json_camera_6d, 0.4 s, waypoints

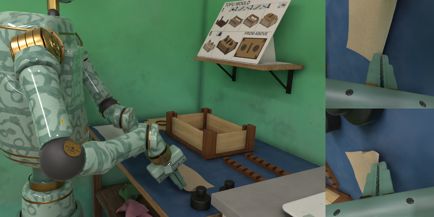R 58 239 993, 48 76 44, -76 61 -23, 2. L -31 191 1165, 48 76 43, -76 61 -23, 2. Base. Camera 1307, 2 -97 -23
{"right": {"position": [0.058, 0.239, 0.993], "rotation": [0.444, 0.226, -0.867, -0.756, 0.614, -0.227], "gripper": 0.002}, "left": {"position": [-0.031, 0.191, 1.165], "rotation": [0.443, 0.214, -0.871, -0.756, 0.611, -0.235], "gripper": 0.002}, "base": [0.000, 0.000, 0.000]}

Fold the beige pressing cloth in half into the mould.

{"right": {"position": [0.068, 0.217, 0.994], "rotation": [0.444, 0.221, -0.868, -0.760, 0.606, -0.234], "gripper": 0.001}, "left": {"position": [-0.021, 0.171, 1.166], "rotation": [0.442, 0.217, -0.870, -0.761, 0.605, -0.236], "gripper": 0.002}, "base": [0.000, 0.000, 0.000]}
